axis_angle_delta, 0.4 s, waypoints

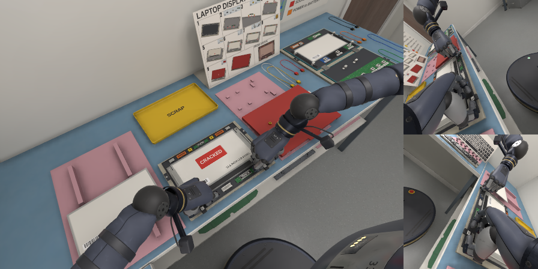R 375 -134 12, 0 0 -100, 6 100 0, 9, tips 18 29 106, 18 65 108, 7 43 74, -10 40 66, -22 39 59. L 382 104 11, 0 0 -100, 1 100 0, 10, tips 18 -30 107, 18 -65 108, 7 -44 74, -10 -40 66, -22 -39 60. Base. Camera 216 185 634, 50 -30 -82, -57 -82 -5

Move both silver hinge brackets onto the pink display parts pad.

right position: -0.3 0.1 -1.2; rotation: 0.13 0.51 0.85 0.2; gripper: 1.0; thumb: 0.0 0.0 0.0; index: 0.0 0.0 0.0; middle: 0.0 0.1 -0.1; ring: 0.0 0.0 0.0; little: 0.0 0.0 0.0
left position: -0.3 -0.1 -1.2; rotation: 0.12 -0.06 -0.99 0.3; gripper: 1.0; thumb: 0.1 -0.1 -0.1; index: 0.0 0.0 0.0; middle: 0.0 0.0 -0.1; ring: 0.0 0.0 -0.1; little: 0.1 0.0 -0.1
base: 0.0 0.0 0.0
